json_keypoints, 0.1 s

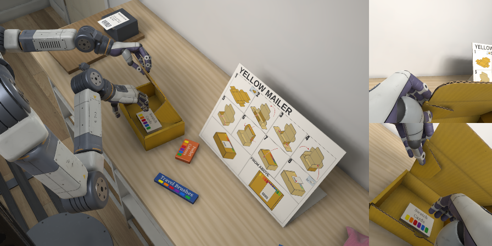R 433 -10 965, 6 -1 -100, 99 -14 6, 72, tips 15 3 124, 21 91 125, 4 90 125, -13 91 121, -27 93 108. L 549 61 1029, 13 -77 -63, -98 -1 -18, 0, tips 1 -40 122, 21 -50 123, 4 -54 125, -14 -60 122, -27 -51 110. Base. Camera 72 -798 1907, 38 51 -77, 80 -60 0
{"right": {"points": [425.6, -8.4, 1084.8, 387.2, -3.2, 962.2, 478.3, -15.8, 967.7], "thumb": [14.9, 3.4, 124.4], "index": [20.7, 90.7, 125.3], "middle": [3.7, 90.3, 125.0], "ring": [-12.6, 90.9, 121.3], "little": [-27.4, 92.7, 107.9]}, "left": {"points": [533.5, 152.6, 1104.3, 539.0, 60.6, 1026.7, 558.7, 60.9, 1030.4], "thumb": [1.5, -39.8, 122.0], "index": [20.9, -50.1, 123.2], "middle": [4.0, -54.5, 125.4], "ring": [-13.7, -59.7, 122.0], "little": [-27.3, -51.4, 109.5]}, "base": [0.0, 0.0, 0.000]}

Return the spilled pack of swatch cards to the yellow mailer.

{"right": {"points": [392.0, -52.8, 1087.5, 352.0, -49.5, 965.4, 443.5, -58.4, 969.9], "thumb": [15.0, 3.5, 124.4], "index": [20.7, 91.1, 125.4], "middle": [3.7, 90.4, 125.0], "ring": [-12.6, 91.1, 121.3], "little": [-27.3, 92.7, 108.2]}, "left": {"points": [532.7, 152.0, 1104.7, 538.4, 60.3, 1027.0, 558.1, 60.5, 1030.8], "thumb": [9.6, -62.9, 113.0], "index": [20.1, -41.6, 119.3], "middle": [4.5, -43.1, 119.3], "ring": [-13.3, -56.7, 120.9], "little": [-27.2, -51.8, 109.5]}, "base": [0.0, 0.1, 0.000]}
